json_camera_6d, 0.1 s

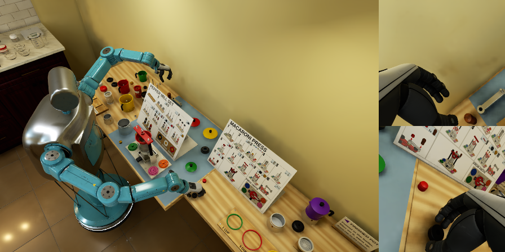R 27 364 1257, 1 67 74, 98 -14 11, 34, tips 15 23 124, 24 73 125, 6 71 125. L -161 -320 1617, 1 66 75, -75 50 -44, 33, tips 15 -23 124, 24 -71 125, 7 -71 125. Base. Camera 1199, 0 -67 -75
{"right": {"position": [0.027, 0.364, 1.257], "rotation": [-0.179, -0.730, 0.660, 0.984, -0.139, 0.114], "gripper": 0.034, "thumb": [0.015, 0.023, 0.124], "index": [0.024, 0.073, 0.125], "middle": [0.006, 0.071, 0.125]}, "left": {"position": [-0.161, -0.320, 1.617], "rotation": [0.664, 0.557, -0.499, -0.748, 0.502, -0.435], "gripper": 0.033, "thumb": [0.015, -0.023, 0.124], "index": [0.024, -0.071, 0.125], "middle": [0.007, -0.071, 0.125]}, "base": [0.000, 0.000, 0.000]}

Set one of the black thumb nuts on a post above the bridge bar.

{"right": {"position": [0.027, 0.365, 1.257], "rotation": [-0.179, -0.730, 0.660, 0.984, -0.139, 0.113], "gripper": 0.027, "thumb": [0.015, 0.027, 0.124], "index": [0.024, 0.069, 0.125], "middle": [0.006, 0.066, 0.125]}, "left": {"position": [-0.161, -0.320, 1.617], "rotation": [0.664, 0.557, -0.499, -0.748, 0.502, -0.435], "gripper": 0.033, "thumb": [0.015, -0.023, 0.124], "index": [0.023, -0.070, 0.125], "middle": [0.007, -0.071, 0.125]}, "base": [0.000, 0.000, 0.000]}
